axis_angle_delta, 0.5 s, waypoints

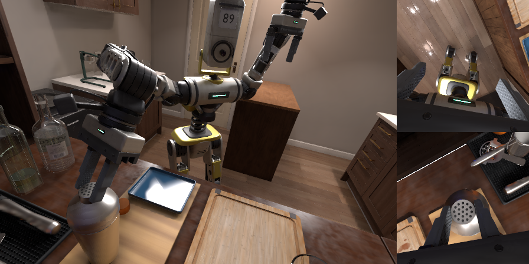R 512 -550 1193, 24 -47 -85, -89 -46 0, 36. L 338 50 1403, 0 0 -100, 0 -100 0, 110. Base. Camera 806 -524 1465, -74 46 -48, 47 87 11

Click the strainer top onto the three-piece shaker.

right position: 0.0 0.0 -1.0; gripper: 2.6
left position: 0.0 0.0 0.0
base: 0.0 0.0 0.0
